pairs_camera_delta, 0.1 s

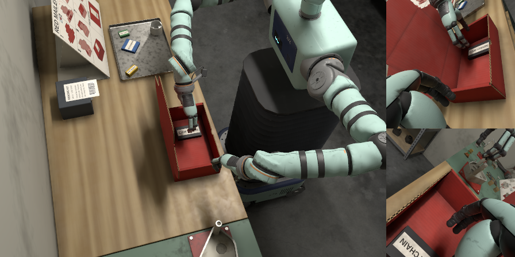R -12 -26 1351, -8 53 84, 24 83 -50, 58, tips 12 3 105, 17 74 105, 3 73 106. L 102 131 1183, -6 53 84, 80 53 -28, 48, tips 13 -9 105, 18 -70 105, 3 -70 105. Base. Camera 1216, 6 -53 -85

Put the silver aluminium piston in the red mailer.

R: position x=-4 y=-39 z=-16 rotation rx=-0.2 ry=+2.4 rz=+3.8 grip=+22 thumb thumb_x=+1 thumb_y=-14 thumb_z=-1 index index_x=+0 index_y=+12 index_z=+0 middle middle_x=+0 middle_y=+16 middle_z=+0 | L: position x=+0 y=+0 z=+0 index index_x=+0 index_y=+0 index_z=+0 middle middle_x=+0 middle_y=+0 middle_z=+0 | base forward=+0 left=+0 turn_left=+0.0
